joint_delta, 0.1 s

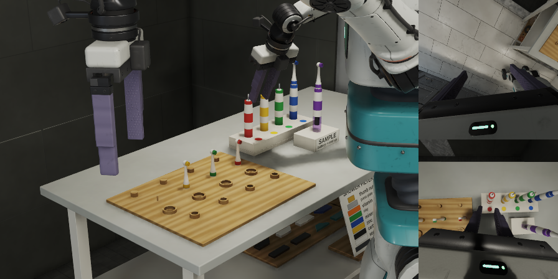R joints 64 100 -84 124 -124 65 -100, 364 -524 179, 30 -30 -90, -71 -71 0, 35. L joints -33 129 32 83 123 -87 14, 471 422 392, 0 0 -100, 0 -100 0, 128. Torso joints 389. Base. Camera 178 1340 769, 16 -92 -36, -99 -17 -2

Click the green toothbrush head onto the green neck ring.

R492404512504464564580500 L500500500499500500500500 B500500500
